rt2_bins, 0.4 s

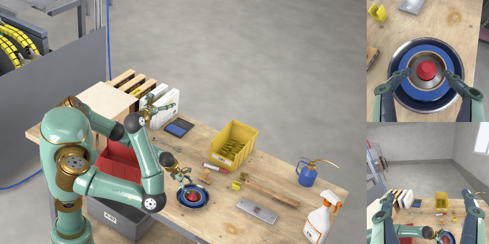R 329 -21 629, 62 78 -7, 79 -62 1, 83, tips 0 -50 96, 0 49 97. L 513 72 87, 60 -32 -73, -47 -88 0, 41, tips 0 26 97, 0 -26 97. Camera 55 -1238 1498, 23 76 -61, 97 -21 10

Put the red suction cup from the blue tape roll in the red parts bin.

0 128 128 128 128 128 128 0 128 128 128 128 128 128 137 125 102 128 128 130 128 128 128 128 128 128 128
